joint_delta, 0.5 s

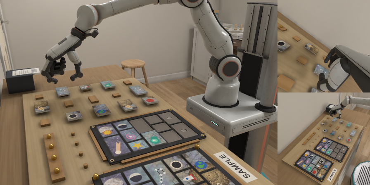R joints 21 25 81 7 46 -42, 748 -196 75, 0 1 -100, 100 -3 0, 30, tips 23 31 156, 23 102 158, 9 62 105, -14 57 94, -30 55 85. Torso joints 380. Base. Camera 910 820 442, -41 -82 -39, -89 45 0

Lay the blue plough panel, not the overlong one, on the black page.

R519531455499520479500t500500500i499500500m500500500r500500500l500500500 B500500500
